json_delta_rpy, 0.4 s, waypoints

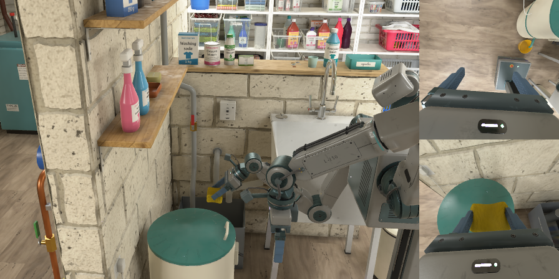R 649 -242 785, 74 7 -66, 4 -100 -6, 73. L 451 379 1028, 0 0 -100, 0 -100 0, 110. Camera 564 1270 1732, 7 -90 -42, -100 -8 1

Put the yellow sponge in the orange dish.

{"right": {"position": {"x": 30.3, "y": 2.9, "z": 116.4}, "rotation": {"roll": -1.4, "pitch": -3.1, "yaw": -1.6}, "grip": 0.65}, "left": {"position": {"x": -0.1, "y": -0.1, "z": 0.1}, "rotation": {"roll": 0.0, "pitch": -0.1, "yaw": 0.0}}}
